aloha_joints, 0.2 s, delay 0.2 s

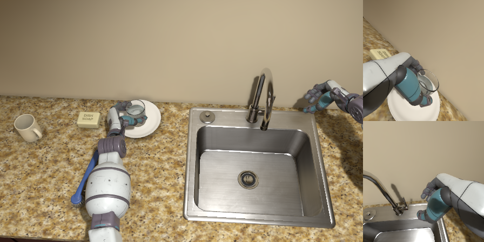R joints -6 71 71 103 66 -79 67, 560 -785 215, 49 28 -83, 45 -89 -4, 41, tips 21 27 153, 30 88 155, 6 88 154. L joints 113 -10 -81 29 87 -21 60, 1051 -342 71, 10 -87 -49, -99 -12 1, 73, tips 21 -8 153, 29 -102 155, 5 -101 154. Torso joints 362. Camera 272 66 1202, 44 -37 -81, -66 -75 -1
[1.977, -0.178, -1.405, 0.499, 1.513, -0.370, 1.050, 0.61, 0.021, -0.008, 0.153, 0.029, -0.102, 0.155, 0.005, -0.101, 0.154, -0.097, 1.243, 1.243, 1.790, 1.160, -1.378, 1.161, 0.34, 0.021, 0.027, 0.153, 0.030, 0.088, 0.155, 0.006, 0.088, 0.154, 0.362]

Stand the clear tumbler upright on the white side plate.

[1.977, -0.179, -1.405, 0.498, 1.513, -0.371, 1.050, 0.70, 0.021, -0.002, 0.153, 0.030, -0.110, 0.155, 0.005, -0.110, 0.154, -0.098, 1.243, 1.243, 1.790, 1.160, -1.378, 1.161, 0.34, 0.021, 0.027, 0.153, 0.030, 0.088, 0.155, 0.006, 0.088, 0.154, 0.362]
